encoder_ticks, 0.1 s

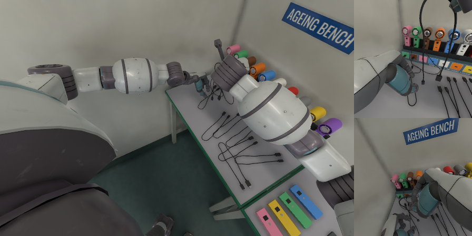R joints 64 15 -69 108 5 -90 126, 701 169 297, 45 54 -71, 77 -64 0, 0, tips 24 49 133, 28 65 136, 9 56 78. L joints 51 58 -62 101 43 -32 69, 708 235 115, 12 -52 -85, -99 -13 -6, 11, tips 21 -36 154, 23 -80 155, 9 -54 93. Torso joints 554. Base. Camera 106 40 742, 48 31 -82, 54 -84 0
2776,2220,1265,3272,2101,1025,3486,0,24,49,133,28,65,136,9,56,78,2623,2704,1345,3194,2541,1688,2828,11,21,-36,154,23,-80,155,9,-54,93,554,0,0,2048

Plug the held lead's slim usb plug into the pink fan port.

2777,2219,1264,3272,2100,1023,3486,0,25,58,129,30,56,130,9,56,78,2608,2670,1355,3190,2496,1669,2852,11,21,-35,153,23,-80,155,9,-54,93,554,0,0,2048
